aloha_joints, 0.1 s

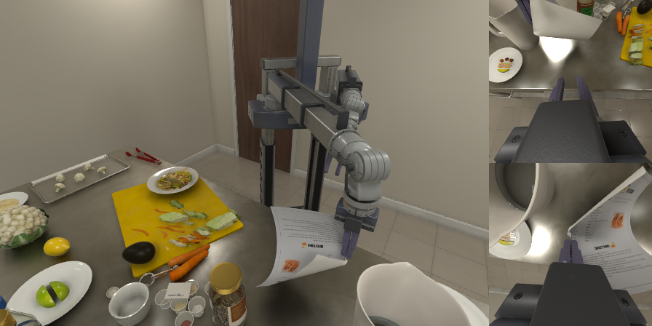R joints 1 206 197 0 -90 38, 852 -192 1052, 0 0 -100, -64 -77 0, 2. L joints -24 15 37 15 -47 -21, 593 -123 1122, 55 -45 -71, -64 -77 0, 24. Torso joints 801. Camera 1238 -474 1533, -87 9 -48, 12 99 -3
[-0.422, 0.015, 0.037, 0.260, -0.819, -0.373, 0.30, 0.025, 0.206, 0.197, -0.004, -1.572, 0.666, 0.02, 0.801]

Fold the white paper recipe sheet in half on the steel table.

[-0.422, 0.015, 0.037, 0.260, -0.819, -0.373, 0.30, 0.025, 0.206, 0.197, -0.004, -1.574, 0.666, 0.00, 0.801]
